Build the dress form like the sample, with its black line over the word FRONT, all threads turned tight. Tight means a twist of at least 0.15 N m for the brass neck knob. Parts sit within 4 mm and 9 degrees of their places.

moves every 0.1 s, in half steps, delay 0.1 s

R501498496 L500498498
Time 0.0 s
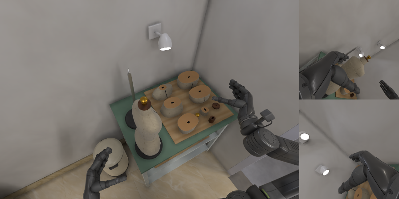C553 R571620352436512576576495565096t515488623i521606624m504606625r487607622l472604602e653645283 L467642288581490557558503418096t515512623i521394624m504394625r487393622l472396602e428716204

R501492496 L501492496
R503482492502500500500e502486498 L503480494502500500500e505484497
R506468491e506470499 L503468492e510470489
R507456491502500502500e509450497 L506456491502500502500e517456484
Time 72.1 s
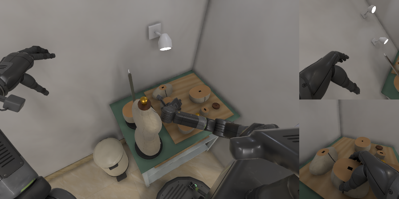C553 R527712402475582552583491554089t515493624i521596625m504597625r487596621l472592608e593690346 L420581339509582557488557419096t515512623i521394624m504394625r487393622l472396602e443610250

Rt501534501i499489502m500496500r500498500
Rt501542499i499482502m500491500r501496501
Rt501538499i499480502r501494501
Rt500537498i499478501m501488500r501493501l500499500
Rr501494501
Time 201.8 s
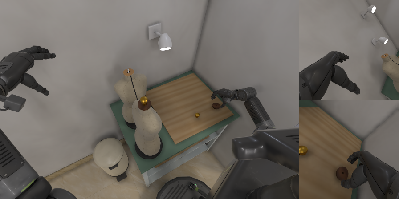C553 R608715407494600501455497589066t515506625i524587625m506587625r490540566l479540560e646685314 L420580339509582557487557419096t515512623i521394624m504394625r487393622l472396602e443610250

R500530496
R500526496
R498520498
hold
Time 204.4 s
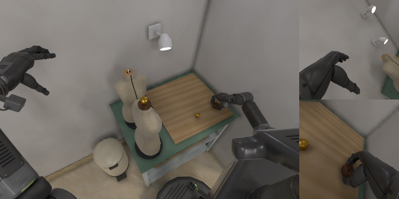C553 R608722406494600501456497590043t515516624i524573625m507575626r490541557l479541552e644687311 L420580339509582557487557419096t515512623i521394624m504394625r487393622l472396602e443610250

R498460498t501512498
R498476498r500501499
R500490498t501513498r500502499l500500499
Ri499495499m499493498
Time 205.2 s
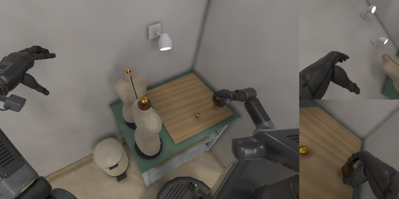C553 R607714406494600500455497589042t515516624i524573625m506575625r490543556l478542551e646685313 L420580339509582557487557419096t515512623i521394624m504394625r487393622l472396602e443610250

R439442490500482500500
R423428487500478500500i499494499
R417422487500476500500
R417422485500476500500
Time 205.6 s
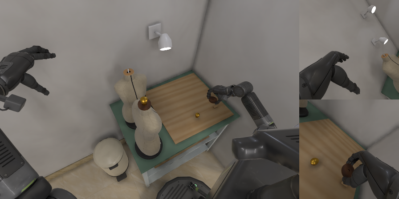C553 R594702404494600500444497583042t515517624i524573625m506575625r490543556l478542551e647682320 L420580339508582557487557419096t515512623i521394624m504394625r487393622l472396602e443610250

R417422485500476500500
R417424485500476500500
R417422487502476500500
R419422487502474502500
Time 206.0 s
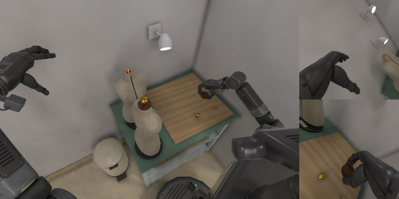C553 R577686401495600499430497571042t515517624i523573625m506575625r490543556l478542551e645676335 L420580339508582557487557419096t515512623i521394624m504394625r487393622l472396602e443610250

R417420485500474502500e471454580
R417422485500474502500
R417422485500474502500
R417422485500474500500
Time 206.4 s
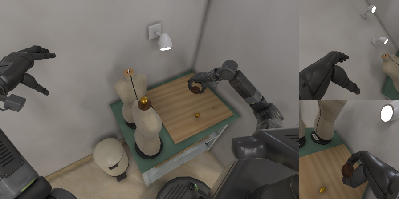C553 R559670399495600499418496557042t515517624i523573625m506575625r490543556l478542551e640666351 L420581339508582557488557419096t515512623i521394624m504394625r487393622l472396602e443610250

R419422485500476500500e443444571
R419420487502476502500e424462563
R417422485502474504500e406474556
R415420485502474502500e395476551
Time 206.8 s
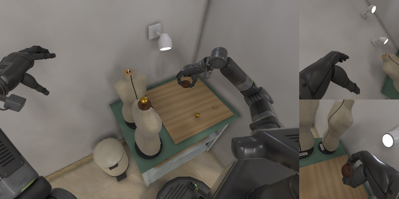C553 R542655396496600498409497541042t515517624i523573625m506575625r490543556l478542551e628654367 L420581339508582557488557419096t515512623i521394624m504394625r487393622l472396602e443610250

R415420485500474502500
R417418485500474502500
R417418485502476502500
R417420483502476502500e400442522
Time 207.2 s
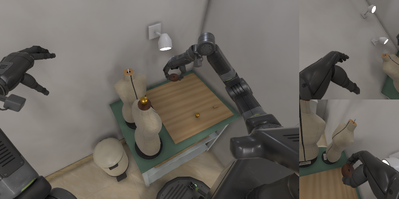C553 R525639393496600497403497523042t515517624i523573625m506575625r490543556l478542551e605648376 L420581339509582557488557419096t515512623i521394624m504394625r487393622l472396602e443610250

R419422483502476500500e413432514
R421422485502476502500e411430506
R419420485502476502500
R417424485502476502500
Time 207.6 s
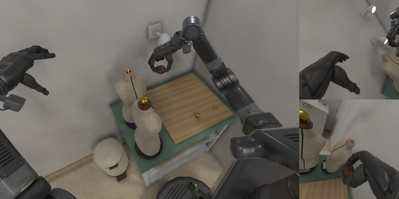C553 R508623391496600497400496506042t515517624i523573625m506575625r490543556l478542551e585635379 L420580339508582557487557419096t515512623i521394624m504394625r487393622l472396602e443610250

R411430482502478502500
R405446482500482500500t500514498i500494499m500492498
R399474481500488500500
R399498482502494502500
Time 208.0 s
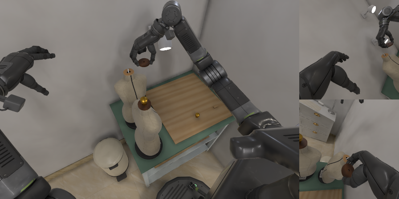C553 R488611387497600496400497491042t515517624i524573625m506575625r490543556l478542551e565620375 L420581339509582557488557419096t515512623i521394624m504394625r487393622l472396602e443610250

R419512487502498502500
R444512492
R472508496
R494502498
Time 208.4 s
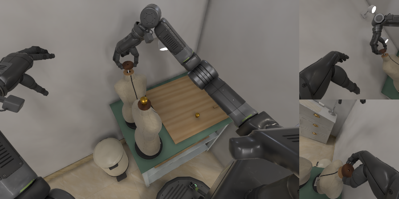C553 R472613385497600497401496489042t515517624i524573625m506575625r490543556l478542551e553614369 L420581339509582557488557419096t515512623i521394624m504394625r487393622l472396602e443610250

hold
Rt500513499m500493498
hold
hold
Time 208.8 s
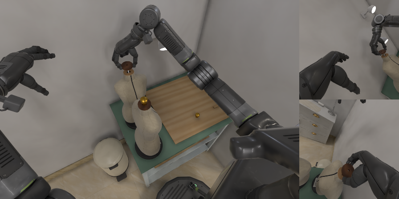C553 R472613385496600497401496489042t514516624i524573625m506575625r490543556l478542551e552614368 L420581339509582557488557419096t515512623i521394624m504394625r487393622l472396602e443610250

Rt501512498i499496499
Rt501511498m500494498
R506498498t501510499i499497500
hold
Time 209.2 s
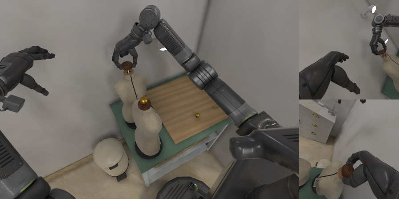C553 R472613385496600497401496489043t514516624i524573625m506575625r490543556l478542551e552614368 L420581339509582557488557419096t515512623i521394624m504394625r487393622l472396602e443610250

Rt501513498i499495499m500493498
Rt501514498
Rt501513498
R502500500t501512498
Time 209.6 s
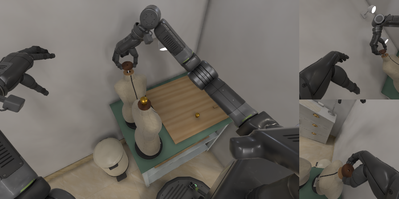C553 R472613385496600497401496489042t515516625i523573625m506575625r490543556l478542551e553615369 L420581339509582557488557419096t515512623i521394624m504394625r487393622l472396602e443610250

R502502498496500498500
R502506498492500495500
R502512496492500495500t501514498
R502518498t501515498m500492498
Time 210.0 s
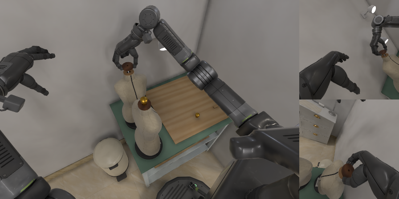C553 R472614385498600493401497489043t515516624i523573625m506575625r490543556l478542551e552614368 L420581339509582557488557419096t515512623i521394624m504394625r487393622l472396602e443610250

R502520498i500494499
R502520498
R502518498
R502518500
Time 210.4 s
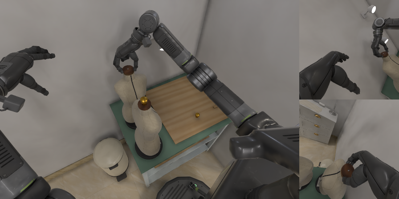C553 R472619385499600492401498489042t515516624i524573625m506575625r490543556l478542551e552617369 L420581339509582557488557419096t515512623i521394624m504394625r487393622l472396602e443610250

R502510498
Rt501513498i499495499m500493498
hold
hold
Rt501506499i500498499m500496499
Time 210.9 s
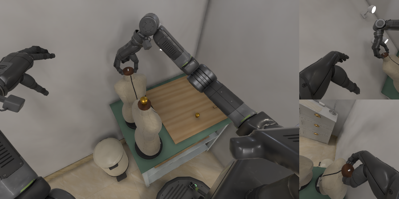C553 R472621385499600493401498489042t515516624i524573625m506575625r490543556l478542551e553620369 L420581339509582557488557419096t515512623i521394624m504394625r487393622l472396602e443610250

Rt500501500i501500500m500500501
Rt500499500i500501500m500501500
Rt500499500i500502500m500502500
Rt500498500i500502500m500502500
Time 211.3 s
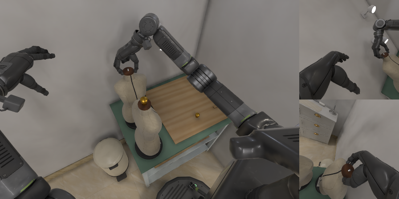C553 R472621385499600493401498489045t515515624i525574625m506576625r490543556l478542551e553620369 L420581339509582557488557419096t515512623i521394624m504394625r487393622l472396602e443610250

Rt500497500i500503500m500503500
Rt500492500i500510500m500509500r500498504l500499503
Rt500491500i499512501m500510500r500499503
Rt500494500i499510500m500508500r500498507l501498506
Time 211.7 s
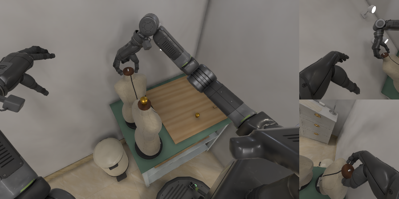C553 R472621385499600492401498489057t515509624i524580625m506582625r490542557l478541552e553620369 L420581339509582557488557419096t515512623i521394624m504394625r487393622l472396602e443610250

Rr500499504l501499504
Ri500502500r500500504l500500503
Rr500500502l500500502
Rr500500502
R502496500r500500502
R504482500r500500502l501500501
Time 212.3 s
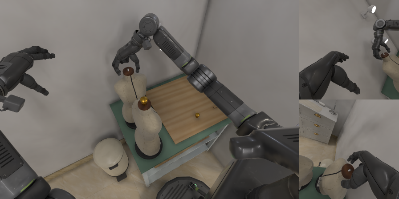C553 R472621385499600493401498489068t514505624i524588625m506588625r490541564l478540558e553620369 L420581339509582557488557419096t515512623i521394624m504394625r487393622l472396602e443610250

R504458498r500499501
R523446491499500508500r500499501
R559454482497502518500l500499501
R598478476492502526500
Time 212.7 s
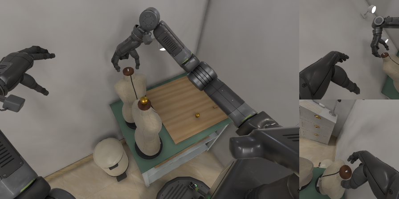C553 R473614384497600492401496489068t514505624i524588625m506588625r490541565l479540559e553616369 L420581339509582557488557419096t515512623i521394624m504394625r487393622l472396602e443610250

R618498471490504529500e605592543
R624512470490504531500
R624518468490502529500
R622526470490502527500
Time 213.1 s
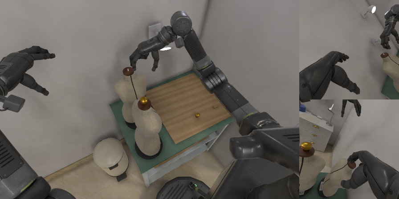C553 R495612379476596488403475493068t515505624i524588625m506588625r490540566l478539560e574634377 L420581339509582557488557419096t515512623i521394624m504394625r487393622l472396602e443610250

R620538474493504522500
R613552481493504516500
R607566489495504508500
R596578496498504500500e605568453
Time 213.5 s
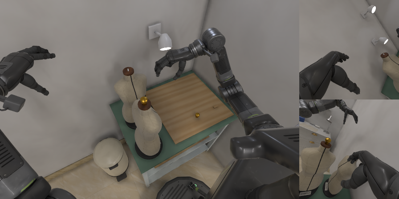C553 R519620374460590485409459497068t515505624i524588625m506588625r490540566l478539560e600652375 L420581339509582557488557419096t515512623i521394624m504394625r487393622l472396602e443610250

R588586502502504494500e590562446
R580592507503504490500e576558443
R573596511503504486500e564554440
R569600514505504482500e552548441
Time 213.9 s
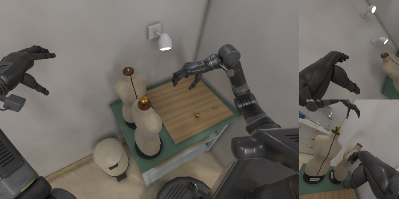C553 R537637374461591487408461500068t515505624i524588625m506588625r490540566l478539560e619665364 L420580339509582557487557419096t515512623i521394624m504394625r487393622l472396602e443610250

R565604516505504478500
R559606518505504478500
R557606520508504476500
R557604520508504476500
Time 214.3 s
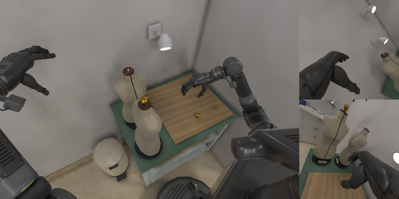C553 R551659378473596491404473502068t515505624i524588625m506588625r490540566l478539560e629675352 L420581339509582557488557419096t515512623i521394624m504394625r487393622l472396602e443610250

R557604520508504476500
R555604520507504478500
R553604519507504478500
R547606517505504480500
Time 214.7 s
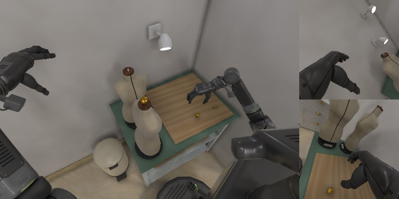C553 R564682383488599496401488504068t515505624i524588625m506588625r490540566l478539560e637679340 L420581339509582557487557419096t515512623i521394624m504394625r487393622l472396602e443610250

R537608512505504484500
R526598508505502490500e503522458
R512576503e494520468
R502548498502500498500
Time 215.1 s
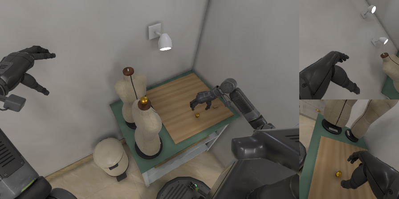C553 R572704387499600499400499506068t515505624i524588625m506588625r490540566l478539560e640683331 L420581339509582557487557419096t515512623i521394624m504394625r487393622l472396602e443610250

R500520498
hold
hold
hold
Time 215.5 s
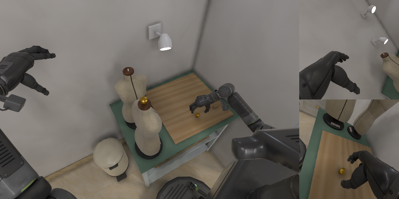C553 R573711387500600500400500506068t515505624i524588625m506588625r490540566l478539560e639685328 L420581339509582557487557419096t515512623i521394624m504394625r487393622l472396602e443610250

hold
hold
R496496498
hold
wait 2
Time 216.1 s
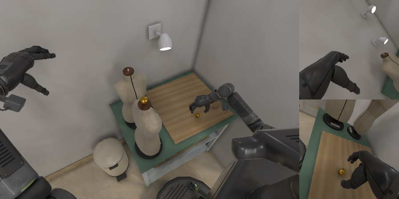C553 R572711387500600500400500506068t515505624i524588625m506588625r490540566l478539560e639685328 L420581339509582557488557419096t515512623i521394624m504394625r487393622l472396602e443610250

R500508496t500505500i500495500m500495500
R498518496t500511500i500490500m500489500
R498530496t500507500i500493500m500493500
R500534498t501506500i500498500m500498500
R500532500t501500500i500498500m500498500
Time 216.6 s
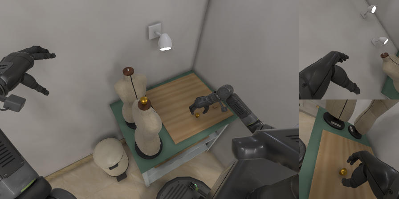C553 R572715386500600500400500506052t515513624i524580626m506580625r490540566l478539560e639686327 L420581339509582557488557419096t515512623i521394624m504394625r487393622l472396602e443610250

R500524498t500503500i500496500m500496500
R500512498i500498500m500498500
Rt500511499i499495499m500495499r500500498l501501498
Rt500500499i500499500m500499500r500500501l501500500
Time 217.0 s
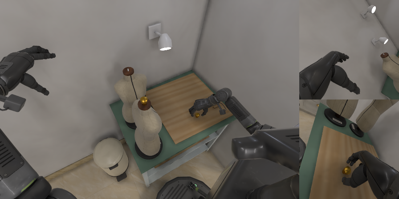C553 R572720386500600500400500506047t515515624i524578626m506577625r490540566l478539560e638687325 L420581339509582557488557419096t515512623i521394624m504394625r487393622l472396602e443610250

Rt501506499i500495499m500496499r500500499l500500499
Rt500500501i500498501m500499501r500500501l500500501
Rt500507500i500493500m500493500
Rt500510501i500489501m500489501
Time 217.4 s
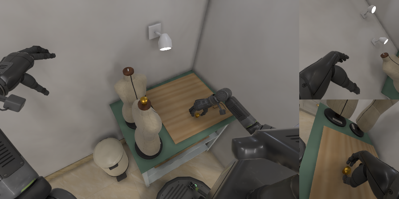C553 R572720386500600500400500506038t515521624i524574625m506574625r490540565l479539559e638687325 L420581339509582557487557419096t515512623i521394624m504394625r487393622l472396602e443610250

Rt500511500i500488500m500488500
Rt500504499i500498499m500499499
Rt501509497i499499498m500499498r500500497l500500498
Rt501516494i499496497m500496496
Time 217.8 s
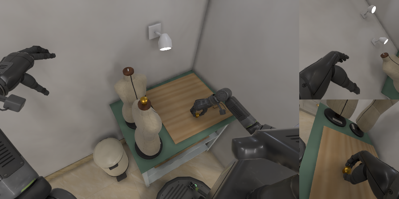C553 R572720386500600500400500506023t515527625i524565626m506565626r490540566l479539559e638687325 L420581339509582557487557419096t515512623i521394624m504394625r487393622l472396602e443610250

Rt501516495i499493498m500494497r500500497l501500497
Rt501515495i499490497m500491497r500500497l501501497
Rt501514496i499490498r500500497
Rr500500497l500500498
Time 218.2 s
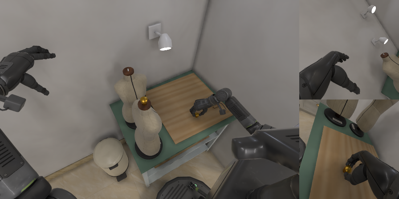C553 R572720386500600500400500506021t515531623i524567625m506567624r490540562l479539556e638687325 L420581339509582557488557419096t515512623i521394624m504394625r487393622l472396602e443610250

Rr500500497l500500498
Rl500500498
Rt501516495r500501497l500501498
hold
R500494498
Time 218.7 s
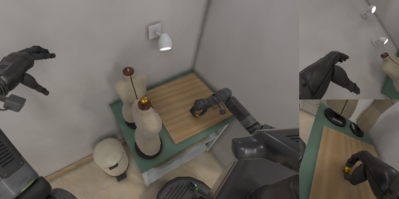C553 R572720386500600500400500506021t515530623i524565625m506566624r490540558l479540553e638687325 L420581339509582557488557419096t515512623i521394624m504394625r487393622l472396602e443610250

R500478498r499501499l500501499
R500462498
R500456500
R498460498t502516495r500501499
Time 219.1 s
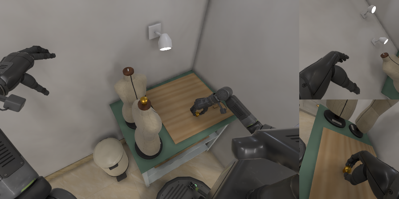C553 R572716386500600500400500506021t515530623i524565625m506566624r490542557l478541552e639686326 L420581339509582557488557419096t515512623i521394624m504394625r487393622l472396602e443610250

R500474498
R500488498
R500496498498500500500
hold
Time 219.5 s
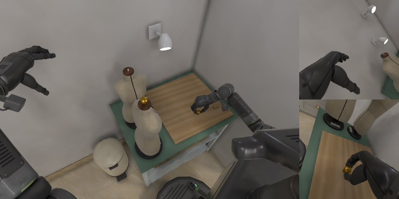C553 R572711386500600500400500506021t515530623i524565625m506566624r490542556l478542551e639684328 L420581339509582557488557419096t515512623i521394624m504394625r487393622l472396602e443610250

hold
R500494498 L500500498
R500488498e508486503 Le500500498
R500480500e514472505 Le500498494
